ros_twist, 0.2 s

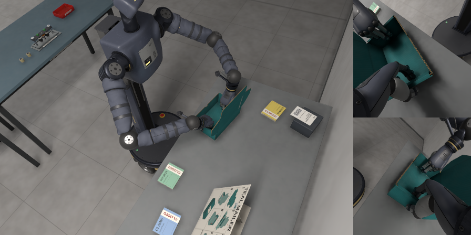R 481 -86 39, 2 0 -100, 16 99 1, 3, tips 15 33 124, 22 52 125, 6 51 124, -10 44 55, -22 42 50. L 525 140 40, 7 41 -91, 14 90 42, 27, tips 15 -31 124, 24 -72 125, 6 -74 125, -10 -41 65, -21 -39 59. Base. Camera 837 -761 1255, -36 45 -82, 86 51 -10

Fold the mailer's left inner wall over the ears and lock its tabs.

right_twist: {linear: {x: 0.003, y: 0.002, z: -0.001}, angular: {x: 0.00, y: 0.00, z: 0.00}}
right_gripper: {position: 0.000}
right_thumb: {thumb_x: 0.000, thumb_y: 0.000, thumb_z: 0.000}
right_index: {index_x: 0.000, index_y: 0.000, index_z: 0.000}
right_middle: {middle_x: 0.000, middle_y: 0.000, middle_z: 0.000}
right_ring: {ring_x: 0.000, ring_y: 0.000, ring_z: 0.000}
right_little: {little_x: 0.000, little_y: 0.000, little_z: 0.000}
left_twist: {linear: {x: 0.000, y: -0.003, z: -0.004}, angular: {x: 0.00, y: 0.00, z: 0.00}}
left_gripper: {position: 0.026}
left_thumb: {thumb_x: 0.000, thumb_y: -0.006, thumb_z: -0.001}
left_index: {index_x: 0.000, index_y: 0.000, index_z: 0.000}
left_middle: {middle_x: 0.000, middle_y: 0.000, middle_z: 0.000}
left_ring: {ring_x: 0.000, ring_y: 0.000, ring_z: 0.000}
left_little: {little_x: 0.000, little_y: 0.000, little_z: 0.000}
cmd_vel: {linear: {x: 0.000, y: 0.000}, angular: {z: 0.00}}
